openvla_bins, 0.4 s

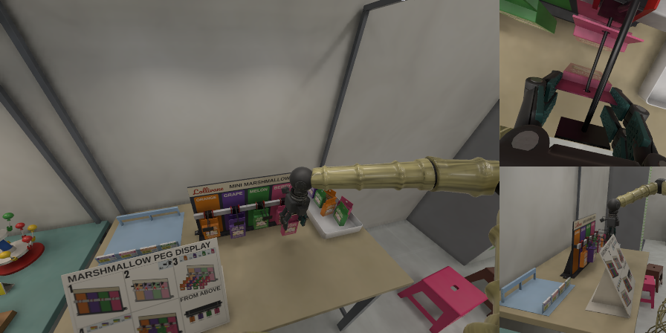R 185 236 718, 0 83 55, 97 -13 20, 69. Base. Camera 761, 0 -84 -55

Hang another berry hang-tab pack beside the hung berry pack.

122 116 151 128 128 128 152 128 128 128
